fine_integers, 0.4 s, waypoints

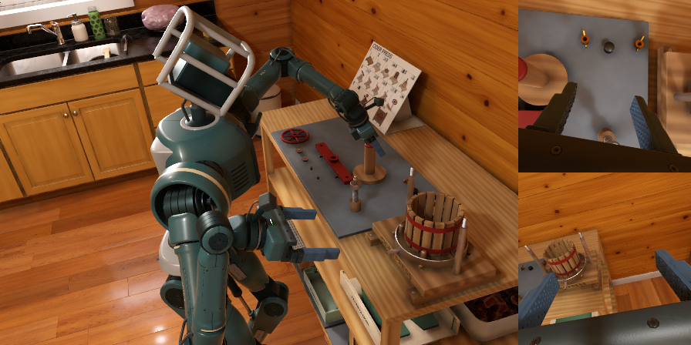R 353 -330 438, 87 39 -31, 41 -91 0, 110. L 490 347 221, 48 14 -87, 28 -96 0, 62. Base. Camera 414 -1013 1047, -20 81 -55, 98 17 -10
35295,-32983,43848,-23110,-5004,-16707,11000,48984,34650,22082,-29401,-4181,-7811,6191,0,0,0

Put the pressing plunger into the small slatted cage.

35286,-32988,43850,-23118,-5002,-16711,11000,46188,47606,18548,-28359,-7014,-7557,6191,-1,-3,0
